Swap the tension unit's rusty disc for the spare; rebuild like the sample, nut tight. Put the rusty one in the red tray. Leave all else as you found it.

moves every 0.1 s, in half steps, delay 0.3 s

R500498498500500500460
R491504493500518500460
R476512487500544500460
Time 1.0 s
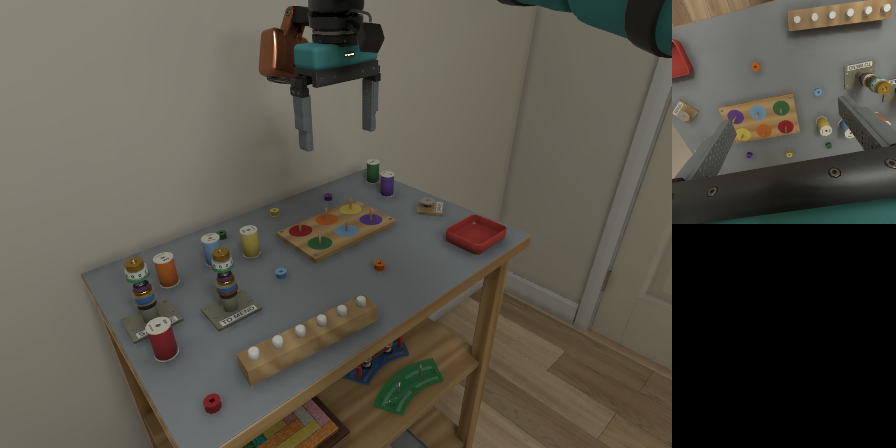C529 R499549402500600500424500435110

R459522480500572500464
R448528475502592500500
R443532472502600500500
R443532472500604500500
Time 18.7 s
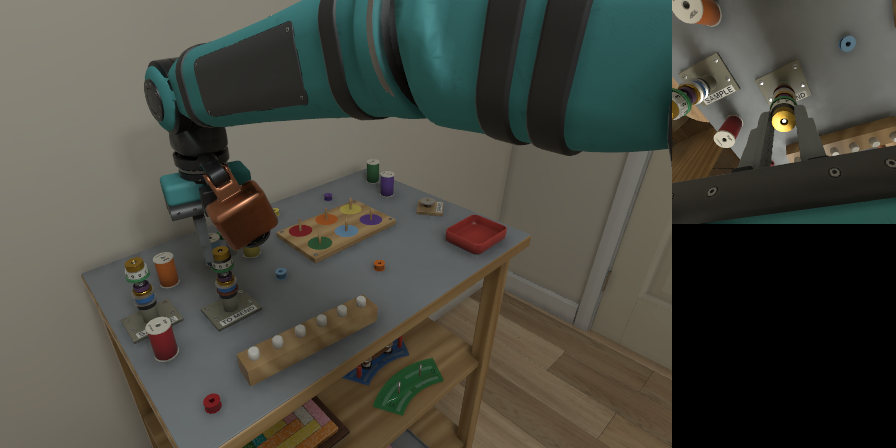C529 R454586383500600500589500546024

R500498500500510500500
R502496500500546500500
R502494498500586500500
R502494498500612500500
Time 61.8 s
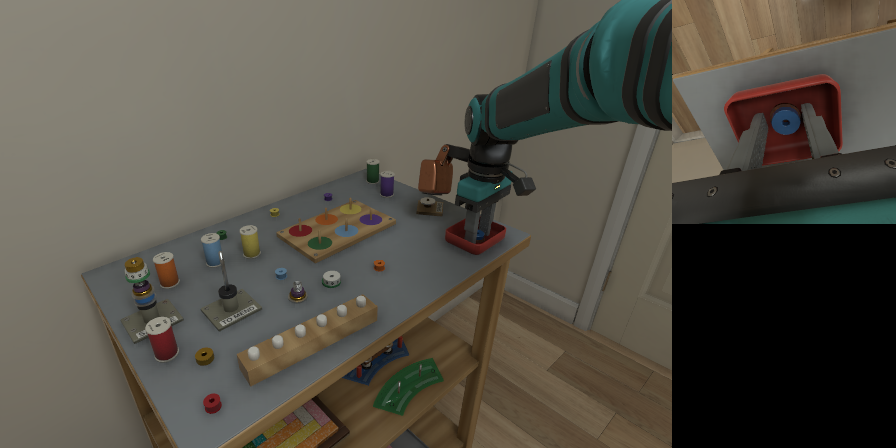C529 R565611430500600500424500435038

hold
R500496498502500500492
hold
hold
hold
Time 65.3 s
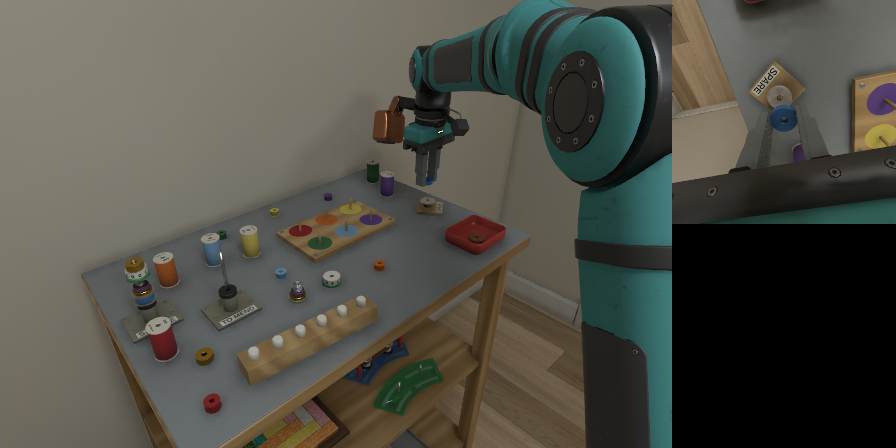C529 R546597464500600500424500435027

R499524496
R500518498
R500510498
hold
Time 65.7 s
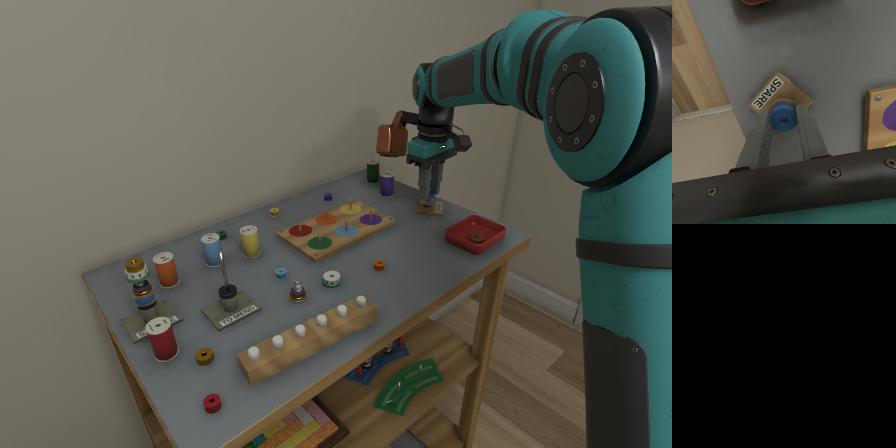C529 R548604463500600500424500435027

R500498498500500500518
hold
hold
hold
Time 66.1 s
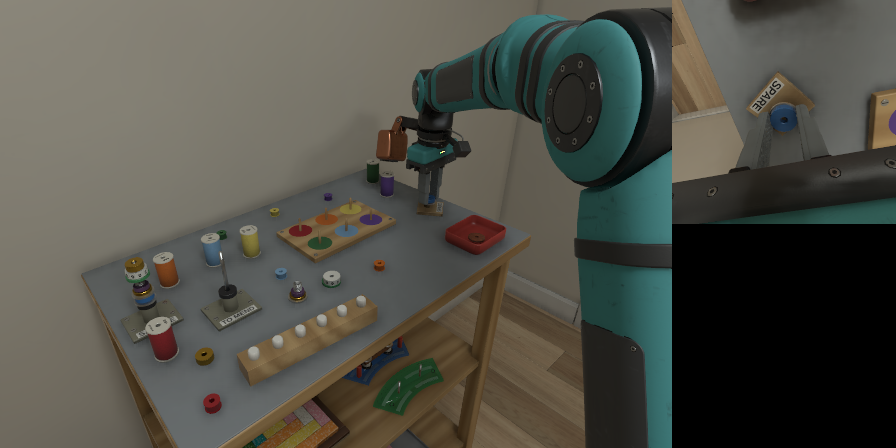C529 R547606463500600500424500435027

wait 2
R499500496
R499504496
R500504498
R500502498
R500500498
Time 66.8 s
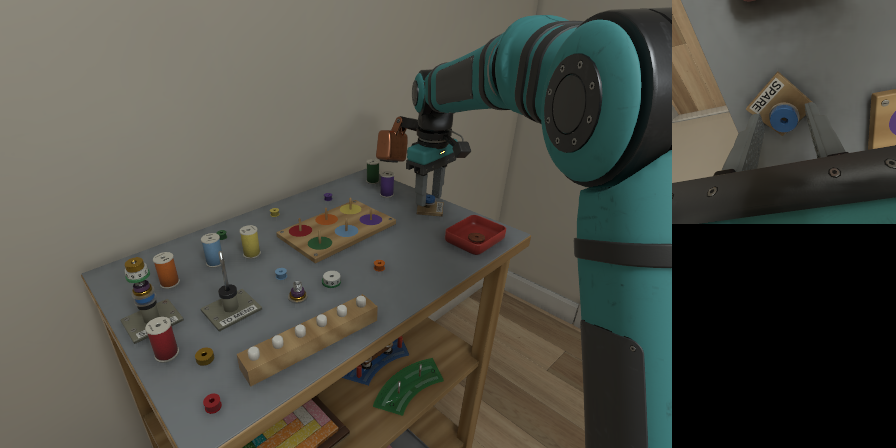C529 R547607463500600500424500435045

R500498498500500500489
hold
hold
hold
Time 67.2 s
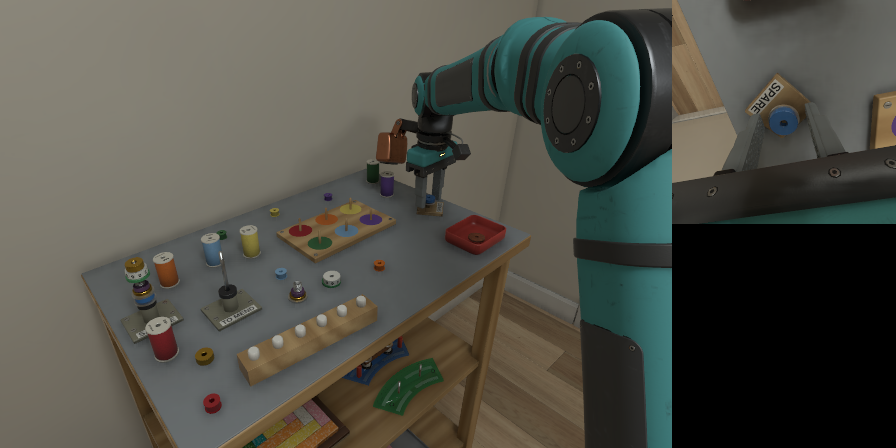C529 R547608463500600500424500435045

R499496496500500500493
hold
R500496498500500500494
hold
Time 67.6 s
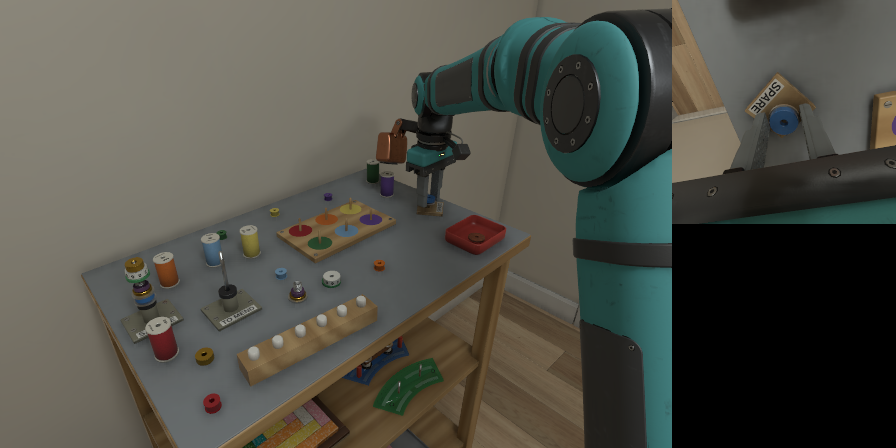C529 R547607463500600500424500435031

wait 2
R499486496
R499474496
R499460496
R500448498
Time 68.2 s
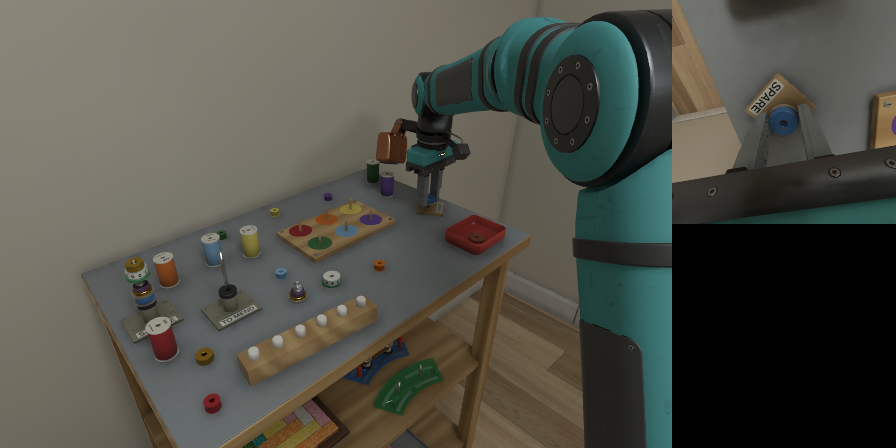C529 R547607463500600500424500435030

R500426498
R497406494
R485396484
R467400471
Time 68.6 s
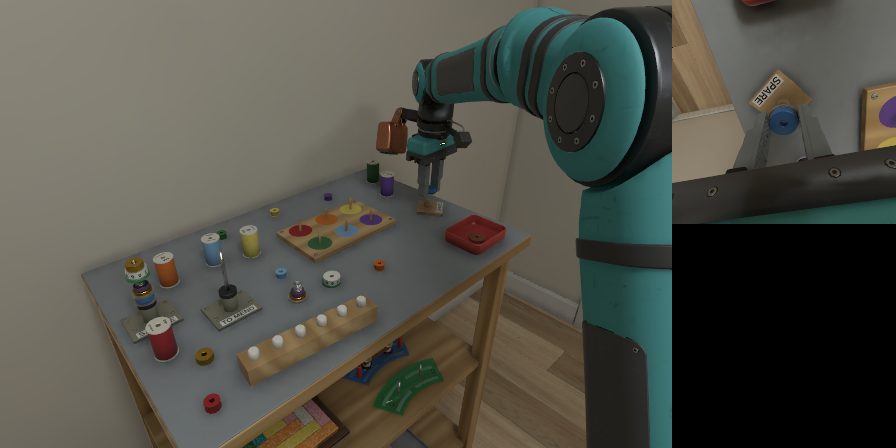C529 R547600463500600500424500435030

R444424452
R425450434
R412476422
R407488419
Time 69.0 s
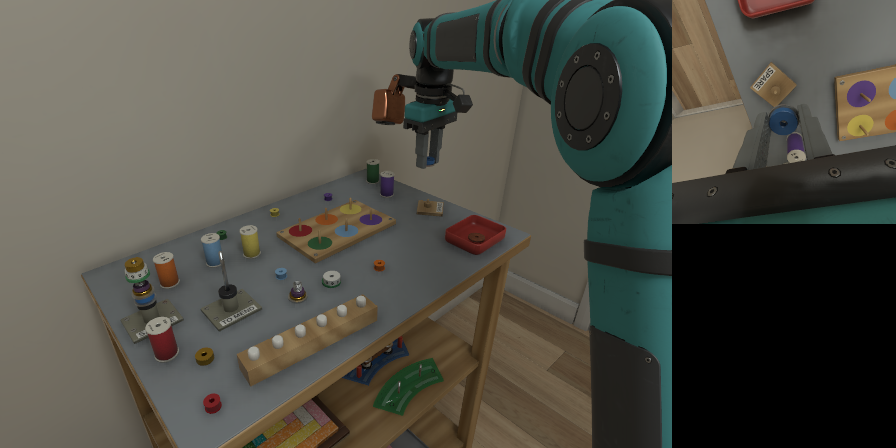C529 R544582460500600500424500435030

R407496419
R407498419
R407498419
R407498419
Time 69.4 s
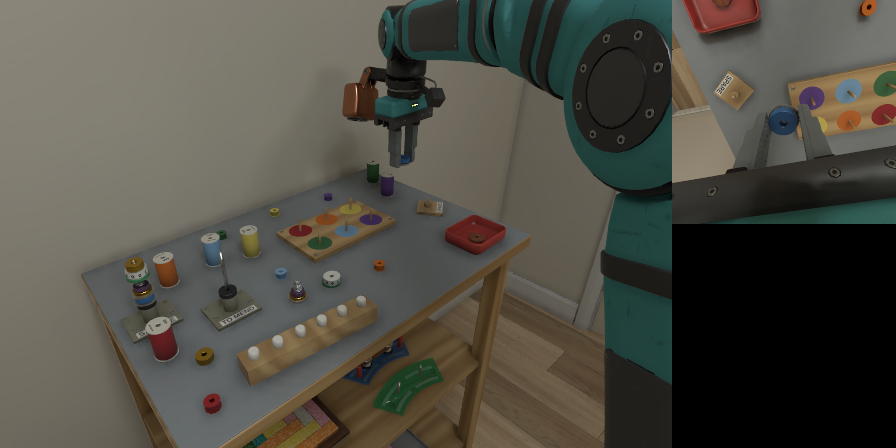C529 R527578446501600500424501435030

R407496417
R407496417
R407496419
R407498419
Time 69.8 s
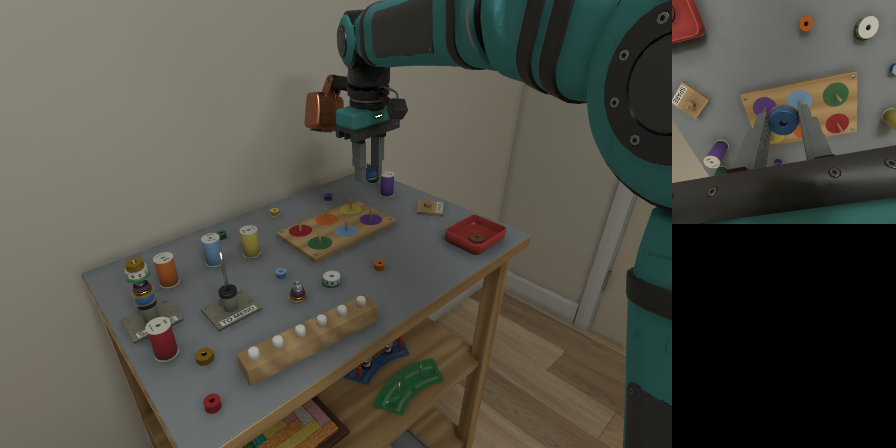C529 R510578431501600500424501435030

R407498419500500502500
R407498419
R407496419
R407498419
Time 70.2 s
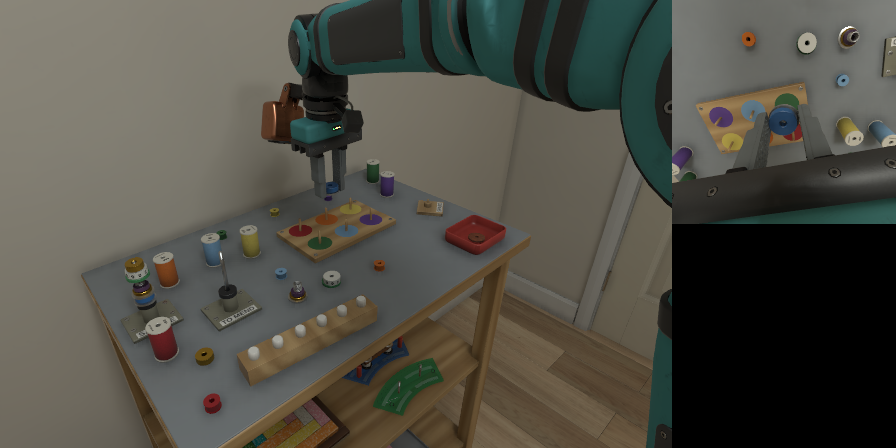C529 R492578416501600500424501435030

R407496419
R407496419
R409502421
R414512426
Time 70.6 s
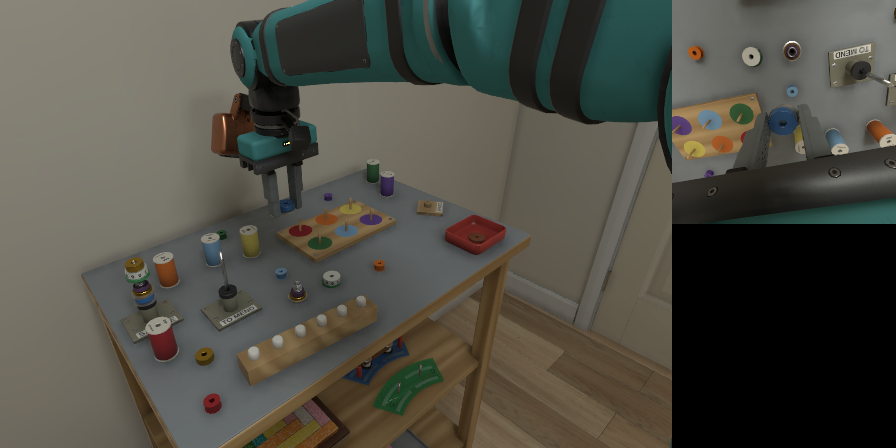C529 R475578401501600500424501435030

R435522443
R458528462
R481522481
hold
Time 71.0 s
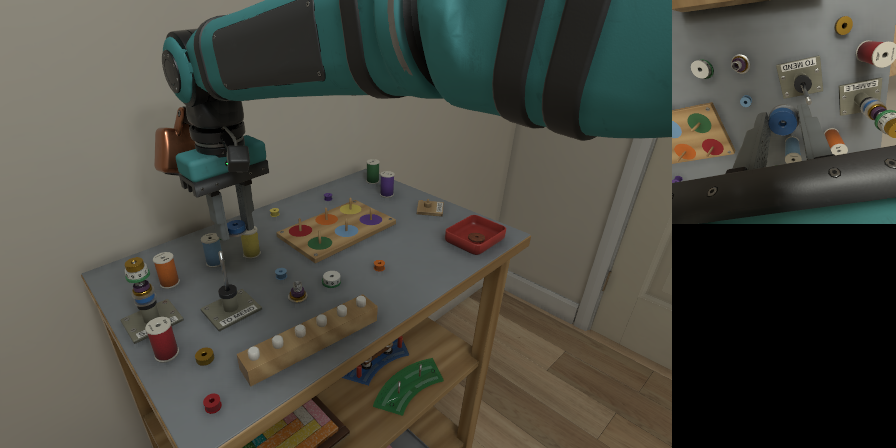C529 R458579386501600501424501435030

hold
hold
hold
hold
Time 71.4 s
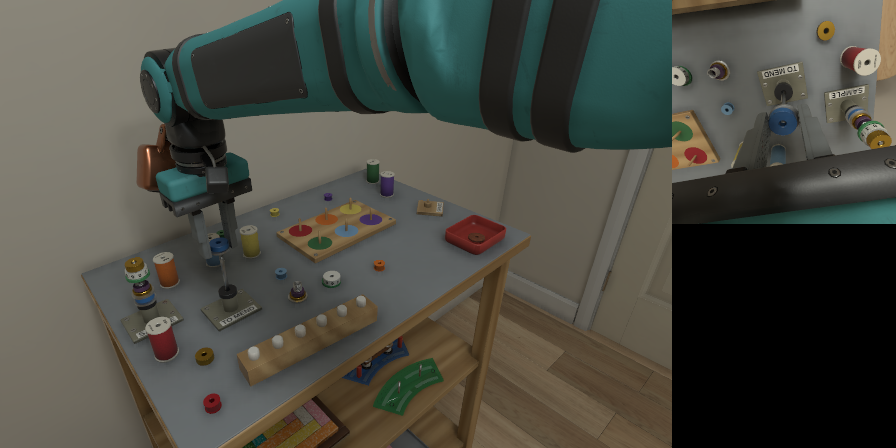C529 R454583383500600500424500435030

R502500498
R504502497
R504504497
R502506498
R502508498
R502510498
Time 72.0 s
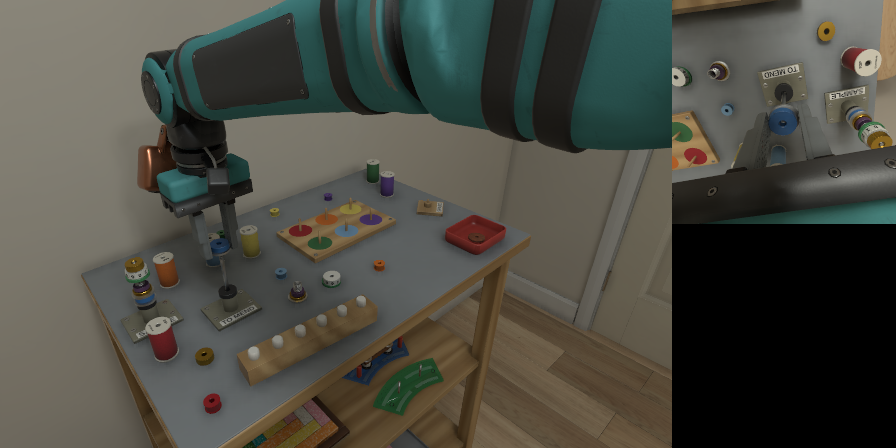C529 R454584383500600500424500435030

R502516498
R502522498
R502530498
R502538498
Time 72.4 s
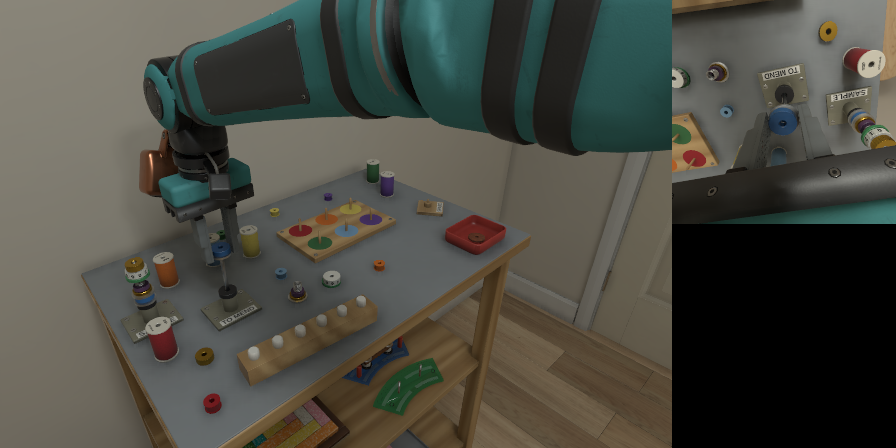C529 R454586383500600500424500435030

R502544498
R500548498
R500546500
R502540500
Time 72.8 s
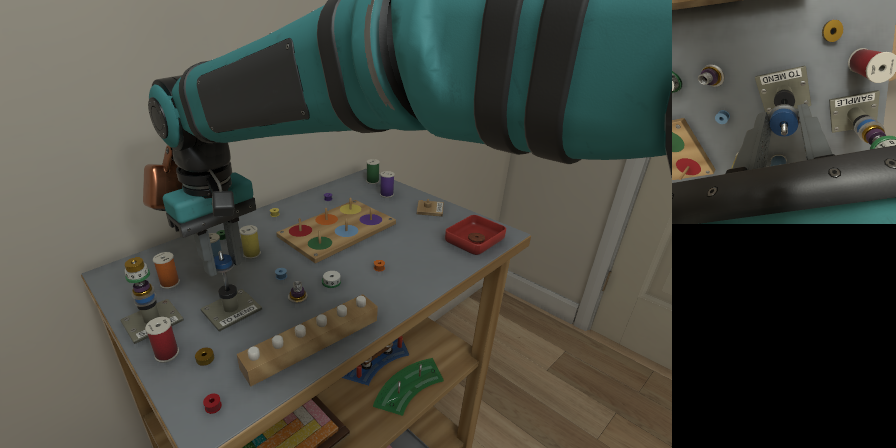C529 R454592383500600500424500435030

R502526500
R502512498
hold
R500500498500500500515
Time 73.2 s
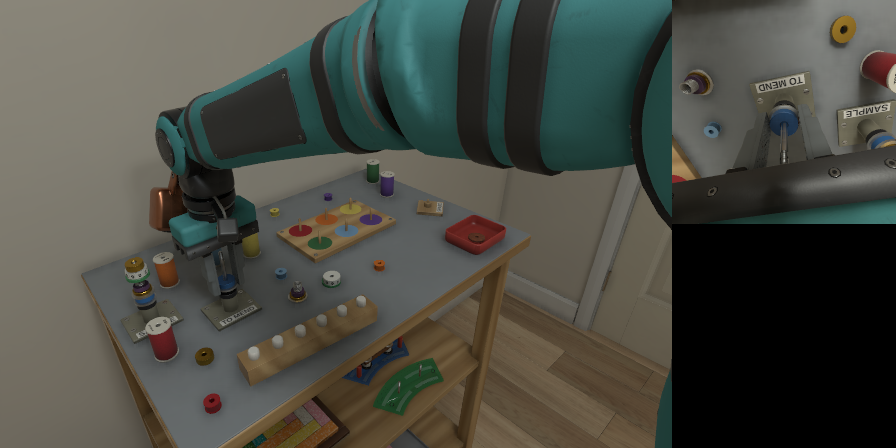C529 R454601383500600500424500435030

hold
hold
hold
hold
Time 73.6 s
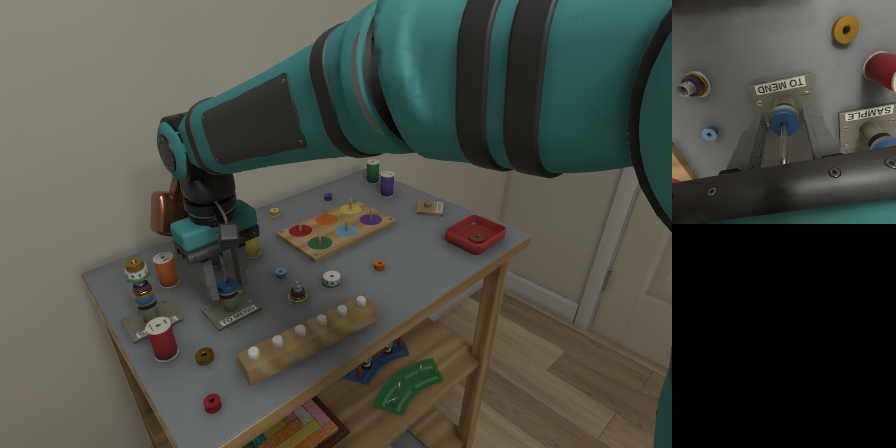C529 R454602383500600500424500435045

hold
R502476498
R502452498
R502430498
R502422500
R502418500
R504420499
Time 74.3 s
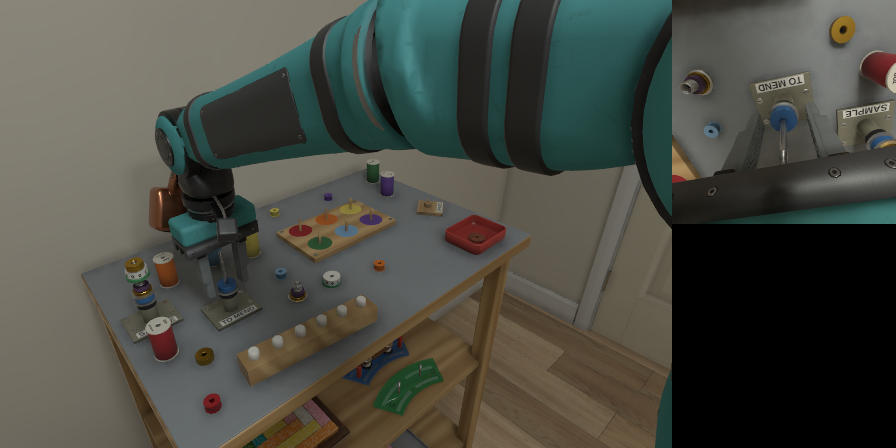C529 R454598383500600500424500435045

R521436505
R546458511
R580478518
R603494523
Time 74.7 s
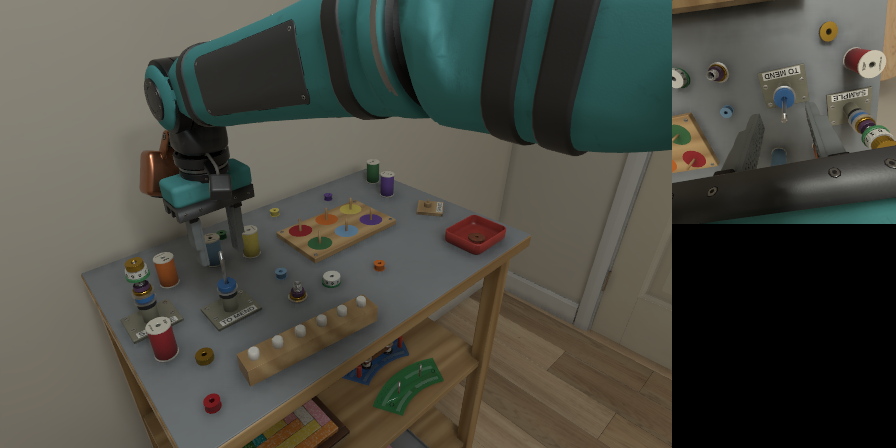C529 R455584383500600500424500435045

R605520525
R588548521
R559582515
R533600507
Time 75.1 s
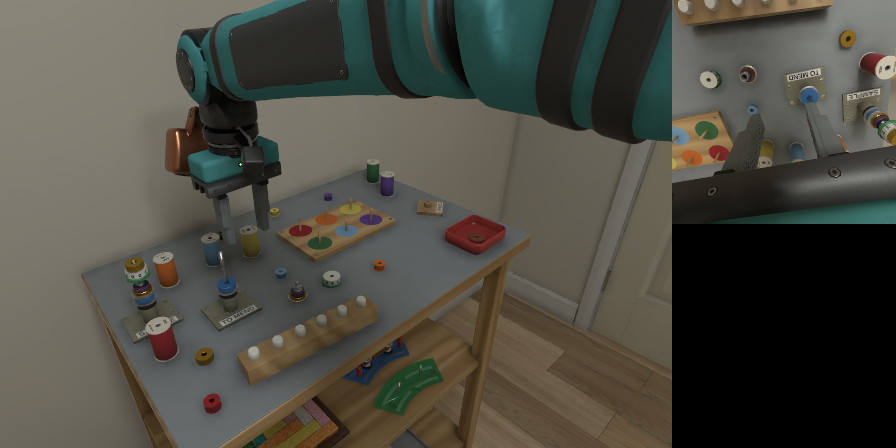C529 R467578386500600500424500435045

R514594502
R506570497
R501536496
R500512498
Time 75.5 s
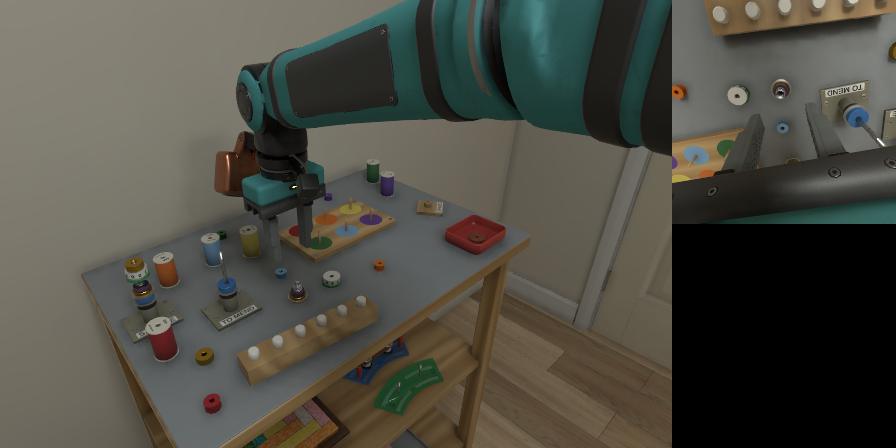C529 R480592390500600500424500435045

R500500498
hold
hold
R500516500
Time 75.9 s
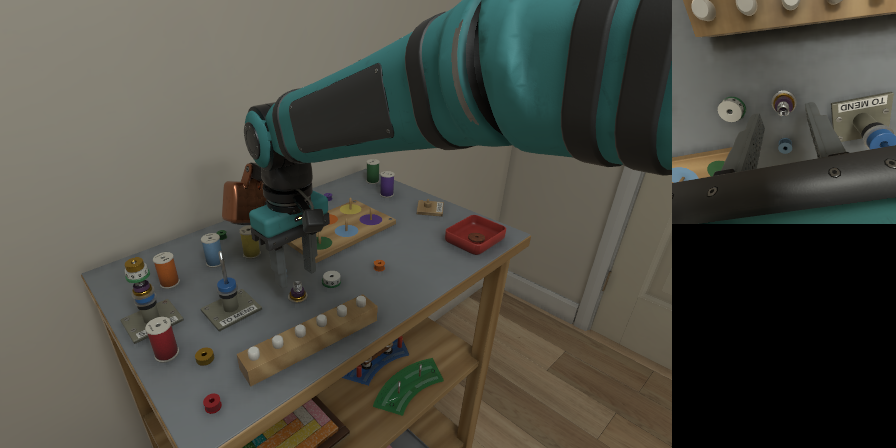C529 R480601389500600500424500435045

R500536500
R502550498
R502548498
R502534498
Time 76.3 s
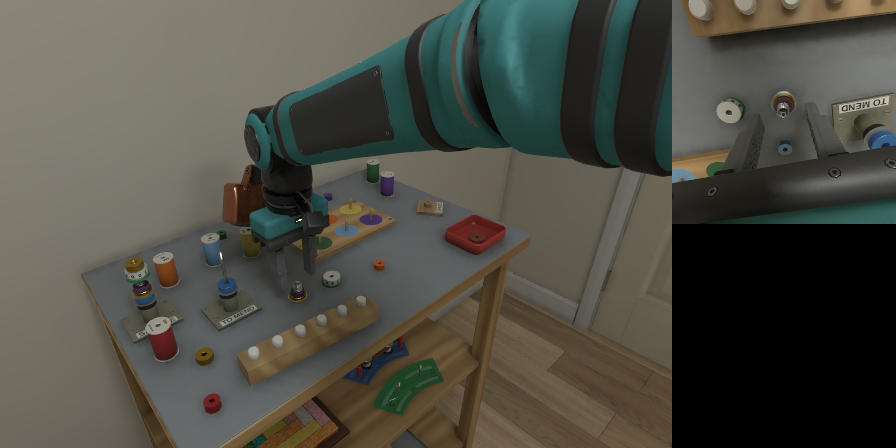C529 R480603390500600500424500435045

R500516500
R500504498
hold
R502498498500500500489
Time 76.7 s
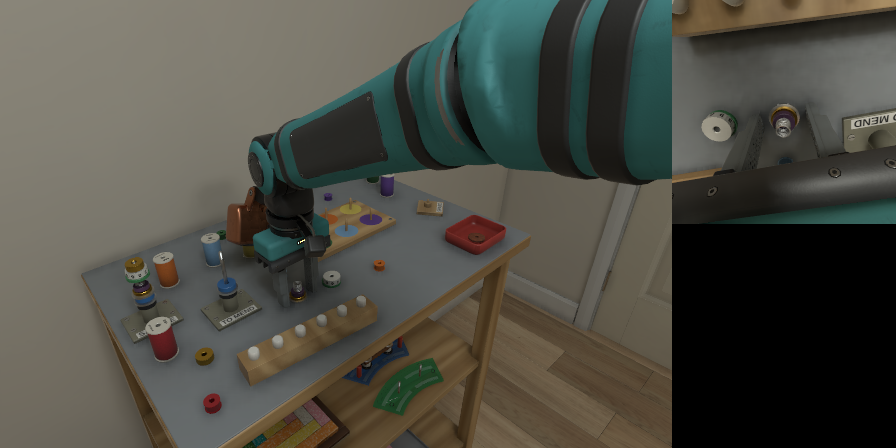C529 R480612390500600500424500435045

hold
hold
hold
R500498498500500500492
hold
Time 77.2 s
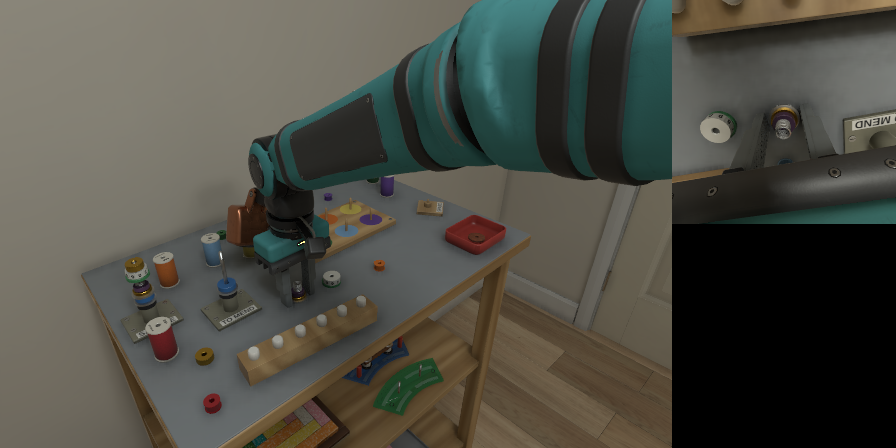C529 R480612390500600500424500435034

hold
hold
R502498498500500500493
R502498498500500500504
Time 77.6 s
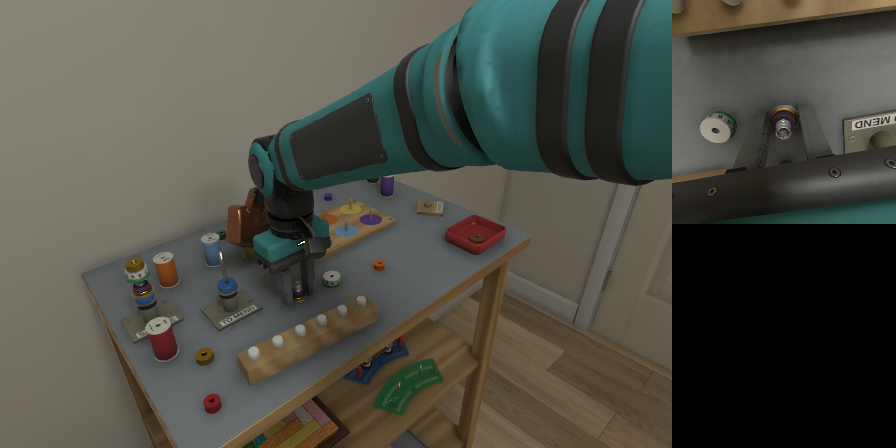C529 R480612390500600500424500435031

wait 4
R500474498
R500446498
R500410498
R500390498
R491378497
R479382493
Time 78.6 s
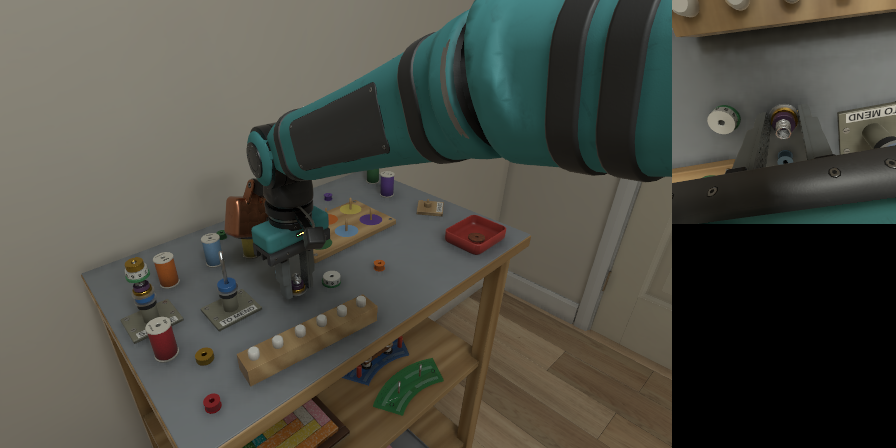C529 R480606389500600500424500435031

R450404487
R424432479
R399468475
R393494472
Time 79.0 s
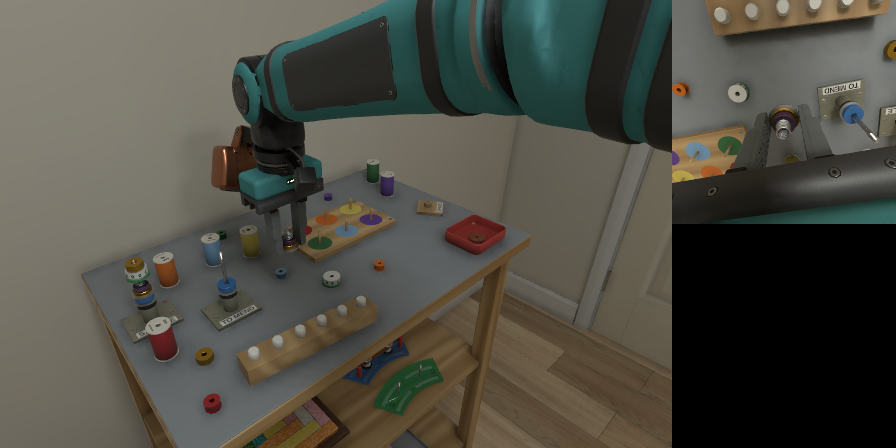C529 R478584389500600500424500435031

R414518477
R443528484
R474522492
hold
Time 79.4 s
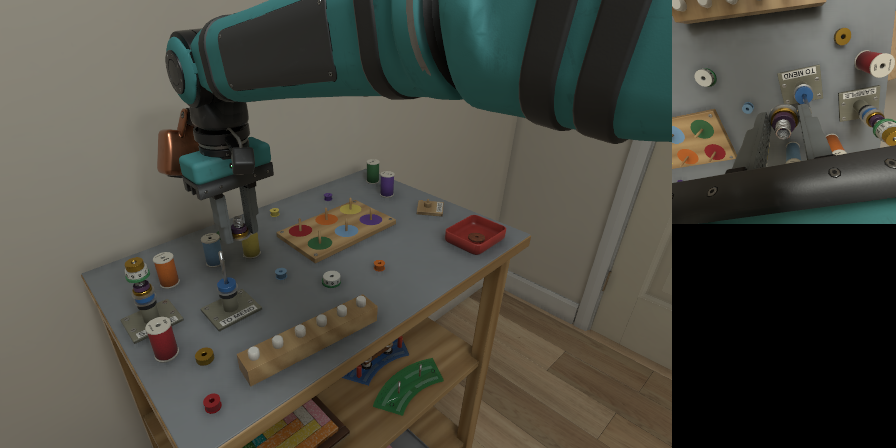C529 R459579384501600500424501435031

R500500498
hold
hold
R502500498
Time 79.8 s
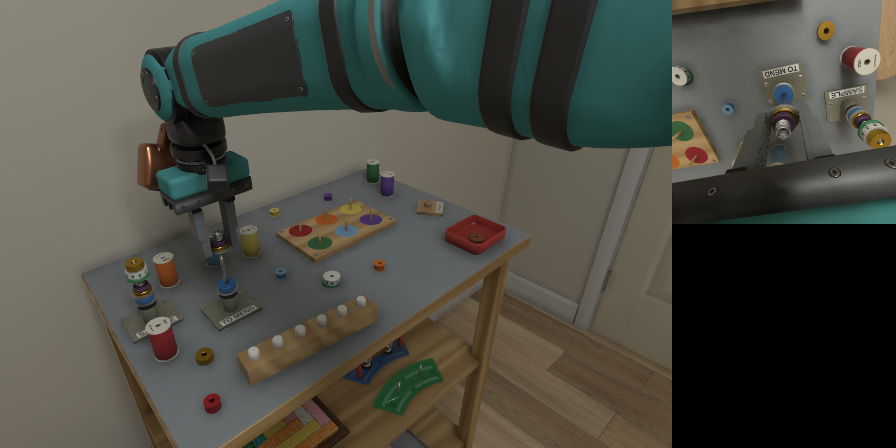C529 R454583383500600500424500435031

R504502497
R504506497
R502506498
R500508498
R500510498
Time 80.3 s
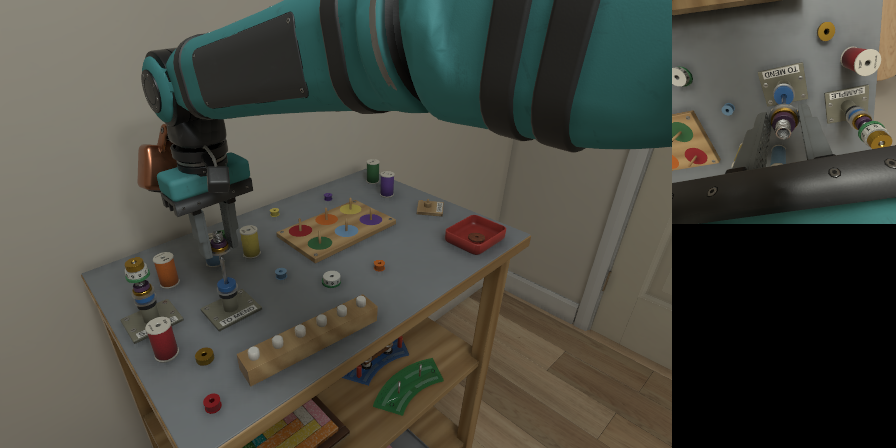C529 R454583383500600500424500435031

R502514500
R502520500
R502532498
R502544498
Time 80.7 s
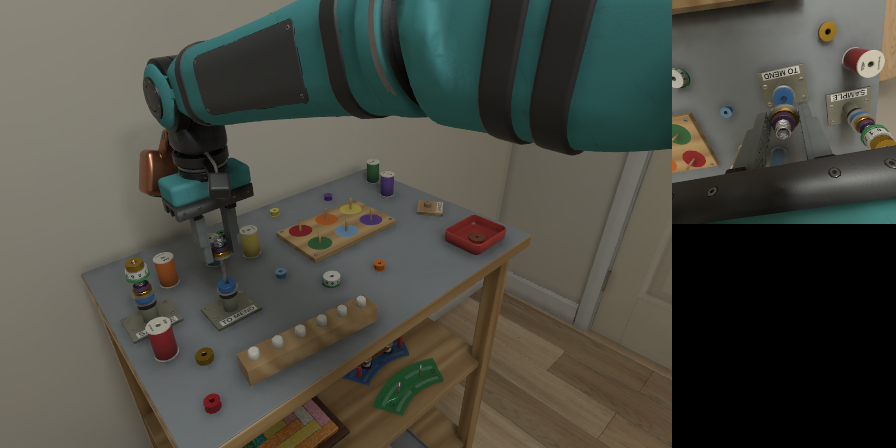C529 R454586383500600500424500435031

R502550498
R502546498
R502532498
R502514498
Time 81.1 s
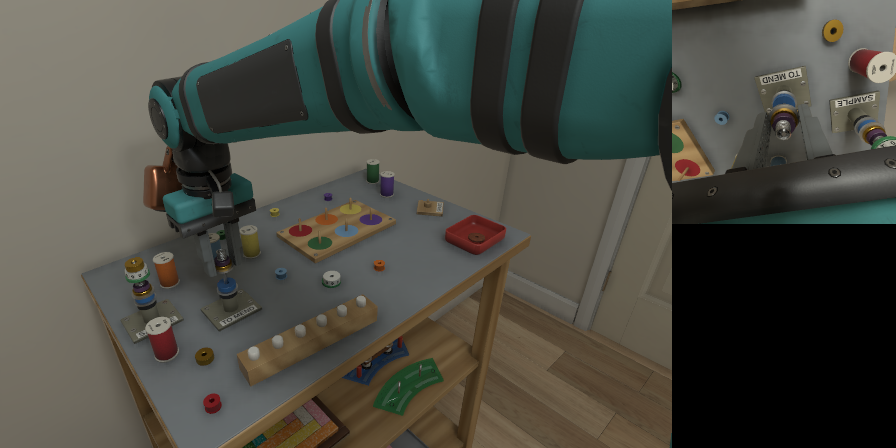C529 R454592383500600500424500435031

hold
R502500498500500500514
hold
hold
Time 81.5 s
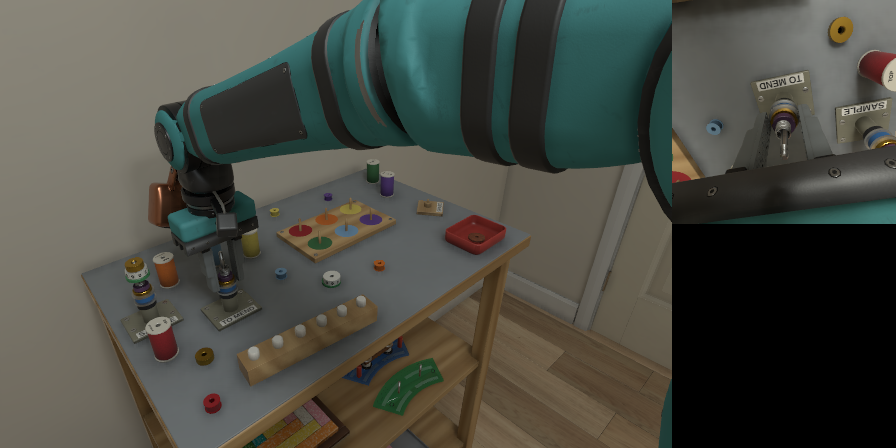C529 R454598383500600500424500435031

R500496500
hold
hold
hold
R502480498
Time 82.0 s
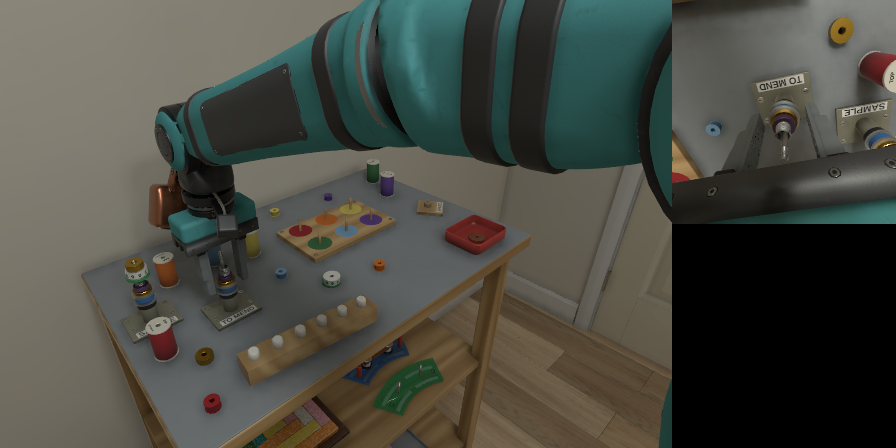C529 R454599383500600500424500435045

R502462498
R502444498
R502436498
R500430500
